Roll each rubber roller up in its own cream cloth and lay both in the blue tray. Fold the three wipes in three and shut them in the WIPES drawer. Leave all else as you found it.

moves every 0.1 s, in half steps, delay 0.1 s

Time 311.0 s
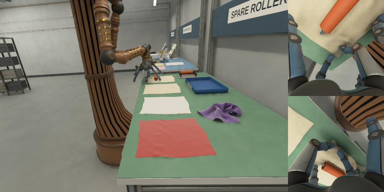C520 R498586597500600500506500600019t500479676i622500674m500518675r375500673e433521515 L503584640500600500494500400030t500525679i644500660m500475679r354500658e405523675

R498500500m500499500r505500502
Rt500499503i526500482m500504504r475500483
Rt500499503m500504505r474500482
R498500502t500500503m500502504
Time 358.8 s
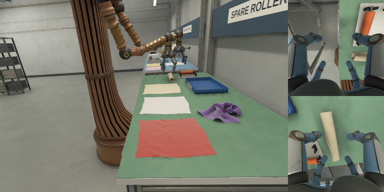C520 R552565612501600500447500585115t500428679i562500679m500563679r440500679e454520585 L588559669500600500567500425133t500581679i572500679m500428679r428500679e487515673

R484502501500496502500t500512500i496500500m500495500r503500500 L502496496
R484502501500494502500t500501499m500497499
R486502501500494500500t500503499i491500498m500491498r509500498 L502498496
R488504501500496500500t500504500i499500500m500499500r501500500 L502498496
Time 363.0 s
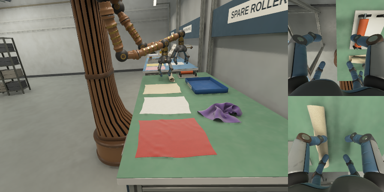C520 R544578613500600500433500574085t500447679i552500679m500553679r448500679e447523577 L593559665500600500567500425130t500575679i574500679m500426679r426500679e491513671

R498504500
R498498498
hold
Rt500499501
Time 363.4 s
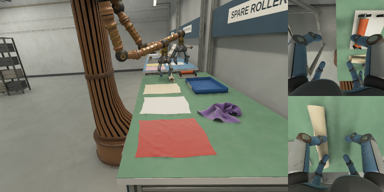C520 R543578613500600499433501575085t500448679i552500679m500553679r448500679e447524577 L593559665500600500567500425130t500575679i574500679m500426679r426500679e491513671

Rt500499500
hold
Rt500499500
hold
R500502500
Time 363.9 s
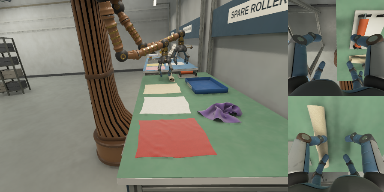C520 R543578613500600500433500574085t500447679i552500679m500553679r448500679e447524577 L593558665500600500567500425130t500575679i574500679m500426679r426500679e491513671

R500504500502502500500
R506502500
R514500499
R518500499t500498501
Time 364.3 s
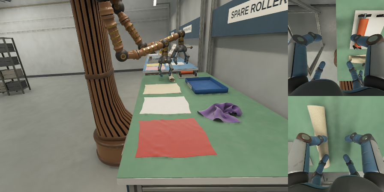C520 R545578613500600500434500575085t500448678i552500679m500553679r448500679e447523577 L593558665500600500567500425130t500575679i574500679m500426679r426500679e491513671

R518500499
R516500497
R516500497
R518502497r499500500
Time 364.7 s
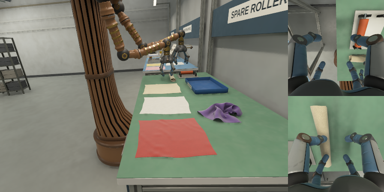C520 R549577613500600500434500575085t500447679i552500679m500553679r448500679e450522580 L593559665500600500567500425130t500575679i574500679m500426679r426500679e491513671

R518502497
R518504497r498500501
R516504497r498500501
R516504497
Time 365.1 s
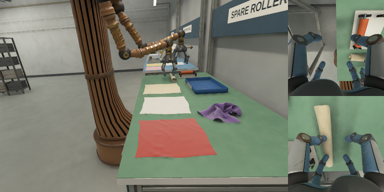C520 R553577613500600500434500575086t500447679i552500679m500553679r448500678e453521583 L593558665500600500567500425130t500575679i574500679m500426679r426500679e491513671

R518506497r497500501
R518508497
R516508495498500500500
R514510495r496500502
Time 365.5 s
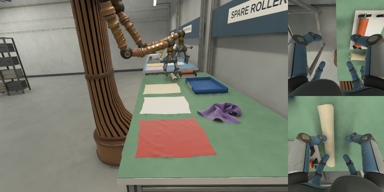C520 R558577613501600501434500575087t500446679i552500679m500553679r449500678e457519586 L593558665500600500567500425130t500575679i574500679m500426679r426500679e491513671

R514510497t500501500r496500502
R508510498
hold
Rt500502499
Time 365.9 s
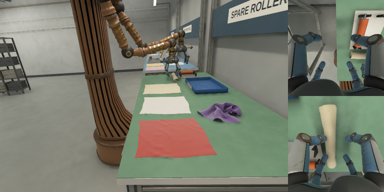C520 R561578612501600501434500575087t500446679i552500679m500553679r446498679e459518587 L593559665500600500567500425130t500575679i574500679m500426679r426500679e491513671

Rr499503501
Rr500504501
R496500500
R498496500498498504500t500502500r502504500
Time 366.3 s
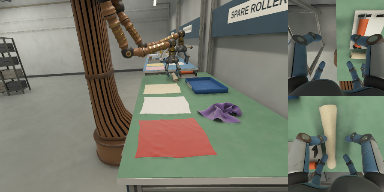C520 R561578612501600500434501575086t500447679i552500679m500553679r445498679e459518587 L593558665500600500567500425130t500575679i574500679m500426679r426500679e491513671

R502498500t500503499i496500499m500496499r505502498
R508498500t500506499i491500498m500491498r510501497
R512498499t500507498i488500497m500488497r512500497
R514500499t500499501i502500501m500502501r499500501e519486519
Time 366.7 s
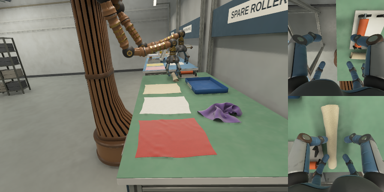C520 R562578613500600500434500575076t500452678i547500678m500547678r452500678e461517588 L593559665500600500567500425130t500575679i574500679m500426679r426500679e491513671

R510502497
hold
R498498498500500500500
R498498498t500499500
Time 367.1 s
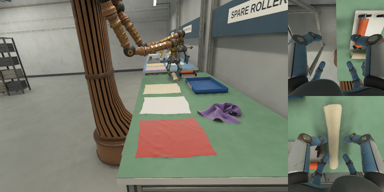C520 R565578613499600500433500575081t500450679i550500679m500550679r450500679e463515591 L593559665500600500567500425130t500575679i574500679m500426679r426500679e491513671

hold
R498498498
hold
hold
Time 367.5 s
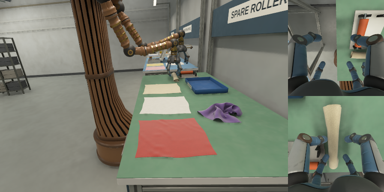C520 R565578613499600500433500575082t500449679i551500679m500551679r449500679e463515591 L593559665500600500567500425130t500575679i574500679m500426679r426500679e491513671

hold
hold
hold
hold
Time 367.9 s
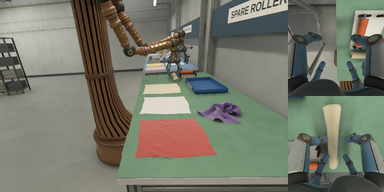C520 R565578613499600500433500575082t500449679i551500679m500551679r449500679e463515591 L593559665500600500567500425130t500575679i574500679m500426679r426500679e491513671

hold
R500500498
R504500498500502498500
R508502498500504498500
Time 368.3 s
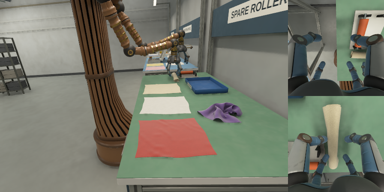C520 R565578612499600500434500575082t500449679i551500679m500551679r449500679e463515591 L593558665500600500567500425130t500575679i574500679m500426679r426500679e491513671

R508504496502504498500
R504506496
R500508498
R498508498
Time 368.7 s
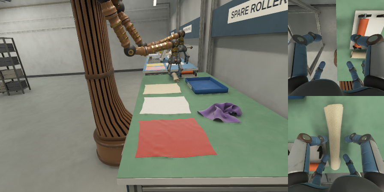C520 R567580612500600500435500576082t500449679i551500679m500551679r449500679e464515591 L593559665500600500567500425130t500575679i574500679m500426679r426500679e491513671

R498508498
R498512498
R498512498
R498510498
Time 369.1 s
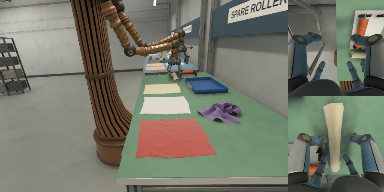C520 R567583612500600500435500576082t500449679i551500679m500551679r449500679e464515591 L593558665500600500567500425130t500575679i574500679m500426679r426500679e491513671

R498508498
hold
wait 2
Rt500506500i494500500m500494500r506500500
Rt500511500i489500500m500489500r511500500
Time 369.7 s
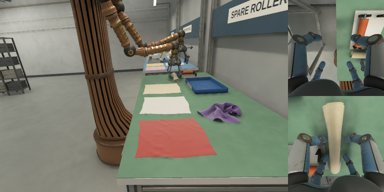C520 R567584612500600500435500576082t500449679i551500679m500551679r449500679e464515590 L593559665500600500567500425130t500575679i574500679m500426679r426500679e491513671

Rt500512500i488500500m500488500r512500500
Rt500512500i488500500m500488500r513500500
Rt500512500i488500500m500487500r513500500
Rt500505498i493500497m500493497r507500497
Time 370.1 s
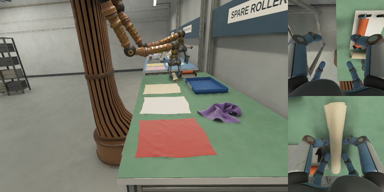C520 R567584612500600500435500576059t500461679i539500679m500540679r460500679e464515590 L593559665500600500567500425130t500575679i574500679m500426679r426500679e491513671

Rt500512495i483499493m500484493r516500493
Rt500517493i476499490m499477490r523501490
Rr522501491
Ri479497492
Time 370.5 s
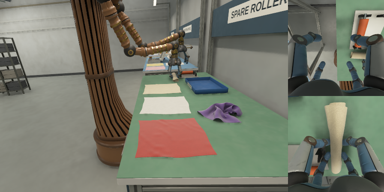C520 R567584612501600500435500576052t500464679i536503679m502535678r465498679e464515590 L593559665500600500567500425130t500575679i574500679m500426679r426500679e491513671

hold
hold
hold
hold
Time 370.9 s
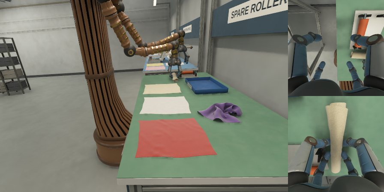C520 R567584612501600500435500576050t500464680i534504679m503533678r465497679e464515590 L593559665500600500567500425130t500575679i574500679m500426679r426500679e491513671

hold
hold
R496490498 L500498496t500499500i499500500m500501500r501500500
R494478498 L502496494t500497500i496500500m500504500r504500500
R496468500 L501496490t500498500i498500500m500502500r502500500
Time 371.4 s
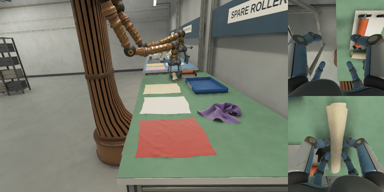C520 R567583612500600500435500576049t500464680i534505679m504533678r465497679e464515590 L593559665500600500567500425130t500575679i574500679m500426679r426500679e491513671

R498464500 L501496488t500497500i496500500m500504500r504500500
R498460498 L503498488t500492499i489500499m500511499r510500499
R502460492 L505498486t500496500i495500500m500505500r505500500
R507462478e515490511 L505498484t500499500i499500500m500501500r501500500
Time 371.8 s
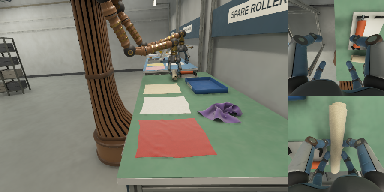C520 R566576612501600500435500576048t500465679i534505679m504533678r465497679e464515590 L594558663500600500567500425120t500570679i569500679m500431679r430500679e492512671

R512462463 L503498482t500495500i494500500m500506500r506500500
R517466449 L503498482t500498500i499500500m500501500r501500500
R523474439 L505498480500500500500t500497500i496500500m500504500r504500500
R525486441 L505498480t500499500i501500500m500499500r499500500
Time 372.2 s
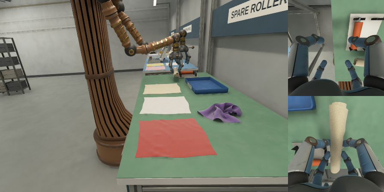C520 R569569605501600500435500576048t500465679i534506679m504532678r465496679e466514591 L596558660500600500567500425109t500565679i563500679m500437679r436500679e494511669

R525494447500500498500 L505498478t500497500i499500500m500501500r501500500
R525498449498500496500 L505500478i496500499m500504499r505500499
R525498449498500496500 L505500478i498500500m500502500r502500500
R525496447500498496500e526490495 L503500478t500497500i496500500m500503500r504500500
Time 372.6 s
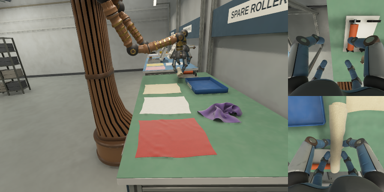C520 R575567594501600500435500576048t500465679i534506679m504532678r465496679e471513588 L597559656500600500567500425107t500563679i563500679m500437679r436500679e495510668

R527496446500498496500e526490497 L503500478t500493499i492500499m500508499r508500499
R529496446500500496500 L503500478t500499500i499500500m500501500r502500500
R531496446500500496500 L503500478t500495499i494500499m500507499r507500499
R531498446 L503500478t500500501i502500501m500498501r498500501
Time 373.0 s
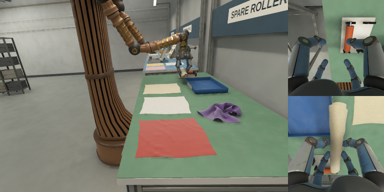C520 R582567581504600500435502576048t500465679i534506679m504532678r465496679e476512586 L599559650500600500567500425095t500558678i556500678m500443678r444500678e497509666

R531498446498500496500 L503500478t500498501i500500501m500500501r499500501
R533496446498498494500 L503500480t500500501
R533496448 L503502480t500498500i499500500m500501500r501500500
R533498448500500496500e538480490 L501502480
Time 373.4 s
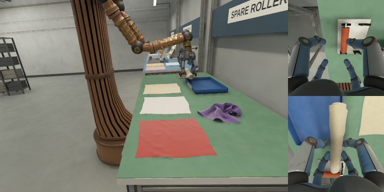C520 R590567570506600499434504575047t500465679i534506678m504532678r465496679e482509583 L600560646500600500567500425095t500557679i557500679m500443679r443500679e498508664

R533496448500500496500e540478490 L501502482t500497500i497500500m500503500r503500500
R533496448500500496500e539480484 L501502484t500496499i496500499m500504499r504500499
R535496448500500494500e539478482 L501502484t500493498i491500498m500508498r509500498
R535496450 L499502484t500498500i499500500m500501500r501500500
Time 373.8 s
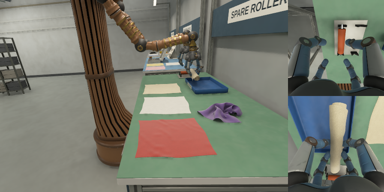C520 R598568558507600500434505575047t500465679i534506678m504532678r465496679e490506580 L601561642500600500567500425089t500554679i554500679m500445679r445500679e499507663

R533494452500498496500 L499502484t500496499i496500499m500504499r505500499
R533496450498498496500 L499504486t500501501i501500501m500499501r499500501
R533496452498500494500 L499504490t500498500i497500500m500502500r503500500
R535498452500500494500 L500508492t500501501i501500501m500499501r499500501
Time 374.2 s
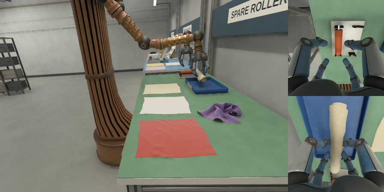C520 R606568547510600500433507574047t500465679i534506678m505532678r465496679e498501575 L601562638500600500567500425081t500550678i550500678m500449678r450500678e500506661

R537502452500498494500 L498510492t500498500i498500500m500502500r503500500
R539510452500500494500 L498512492t500500501i501500501m500501501r499500501
R536516456500500492500 L498514492i500500501r500500501
R526518467 L500514494r499500500
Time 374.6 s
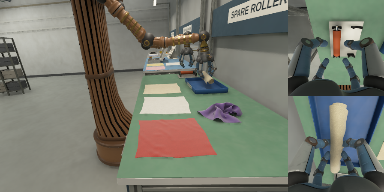C520 R616569537513599500433509574047t500465679i533506678m505532678r465496679e506496569 L602564636500600500567500425080t500549679i549500678m500450678r451500679e500506661

R517520479498500494500 L498514496i499500500
R506522492 L496512498
R498522500500500496500 L496510498t500499499m500501500r501500500
R496522502 L498508498
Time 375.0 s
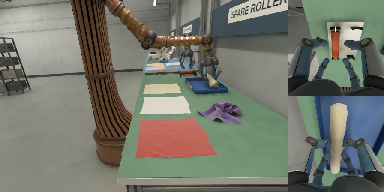C520 R620574531516599499433512573047t500465679i533506678m505532678r465496679e509493564 L602567635500600500567500425080t500550680i550500679m500450679r450500679e500506660

R496520500 L498506498i499500500
R496510500 L498502500
hold
hold
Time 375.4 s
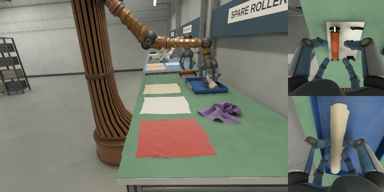C520 R620579531517599499433512573047t500465679i533506678m505532678r465496679e509494563 L602569635500600500567500425078t500549679i549500679m500451679r451500679e500506660

hold
hold
hold
R496496502e512488501 L496500502
L496500504
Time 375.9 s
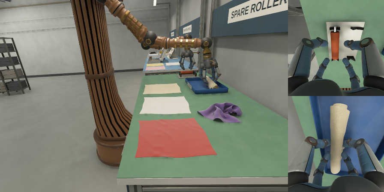C520 R620579531517599499433512573047t500465679i533506678m505532678r465496679e509494563 L602569635500600500567500425078t500549679i549500679m500451679r451500679e500506660

L498498504
hold
hold
R500498502
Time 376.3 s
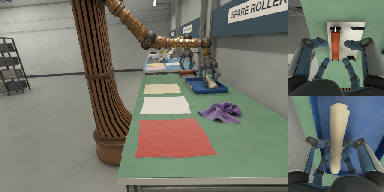C520 R620579531517598499433512573047t500465679i533506678m505532678r465496679e509493564 L602570635500600500567500425078t500549679i549500679m500451679r451500679e500506660

R504502502
R504504502500498500500
R502504502
R496504502
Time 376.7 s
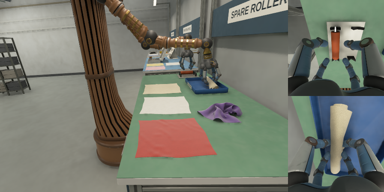C520 R621580532517599499433512573047t500465679i533507678m505532678r465496679e510492563 L602570635500600500567500425078t500549679i549500679m500451679r451500679e500506660

R490504501
R486504501
R486502503
R486500503
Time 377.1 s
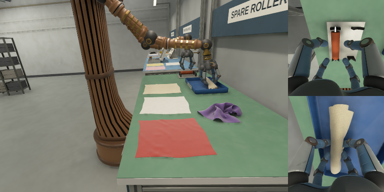C520 R620582532517599499432512573047t500465679i533507678m505532678r465496679e509493563 L602570635500600500567500425078t500549679i549500679m500451679r451500679e499506660

R488500501
R492498500
hold
hold
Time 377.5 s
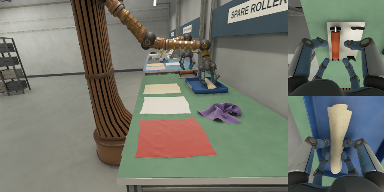C520 R618583532517599499432512573047t500465679i533507678m505532678r465496679e507495564 L602570635500600500567500425078t500549679i549500679m500451679r451500679e500506660

hold
hold
R496500502
hold
R496502500
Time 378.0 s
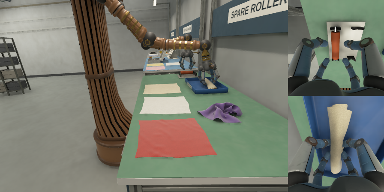C520 R618583532517599499432513573047t500465679i533506678m505532678r465496679e507495564 L602570635500600500567500425078t500549679i549500679m500451679r451500679e500506660

R496502500
R496502500
R494504500
R498496500500500500500
hold
